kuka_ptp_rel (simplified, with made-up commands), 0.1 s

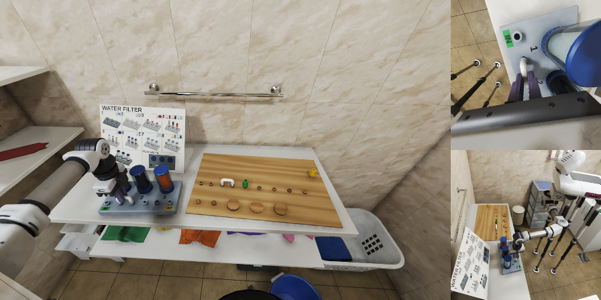R joints -108 95 93 86 85 87 91, 483 519 898, 0 0 -100, 93 36 0, 11. Torso joints 629. Base. Head 20 39. Camera 250 29 1432, 73 27 -63, 34 -94 0

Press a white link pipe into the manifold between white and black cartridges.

GRIP(30.0)
